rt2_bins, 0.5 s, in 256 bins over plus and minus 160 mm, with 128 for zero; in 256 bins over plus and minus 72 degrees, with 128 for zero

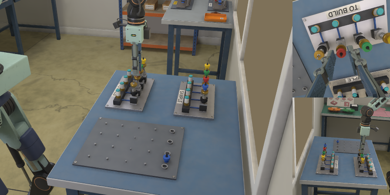R 468 333 123, 1 0 -100, -13 99 0, 31. Base. Camera 863 -750 673, -27 82 -51, 95 31 0

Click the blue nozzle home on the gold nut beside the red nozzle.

0 136 117 154 128 128 123 197 128 128 128
